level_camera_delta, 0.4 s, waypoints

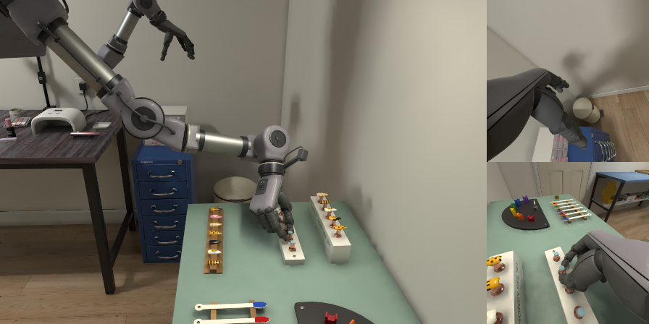R 110 498 686, 44 86 -23, -61 10 -79, 5, tips 15 31 124, 21 59 125, 5 44 68, -12 41 60, -27 39 54. L -249 215 1418, 0 100 0, -87 0 -50, 96, tips 15 12 123, 26 -105 124, 5 -106 125, -16 -106 122, -40 -102 103. Base. Camera 1331, 1 42 91, 100 -2 0

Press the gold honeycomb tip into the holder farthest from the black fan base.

R498495500500500500506t500497500i501505500m500500505r500499505l500499505 L500500500 B500500500
